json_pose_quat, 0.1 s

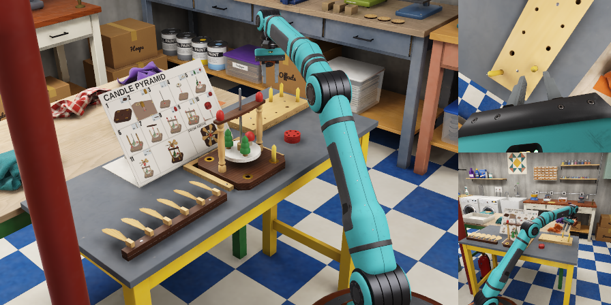R 816 -432 107, -25 24 -94, 70 71 0, 34. Base. Camera -463 1129 904, 61 -63 -48, -73 -68 -3
{"arm": {"position": [0.816, -0.432, 0.107], "rotation": [0.162, -0.375, -0.910, -0.067], "gripper": 0.034}, "base": [0.000, 0.000, 0.000]}

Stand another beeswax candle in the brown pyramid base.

{"arm": {"position": [0.815, -0.430, 0.103]}}
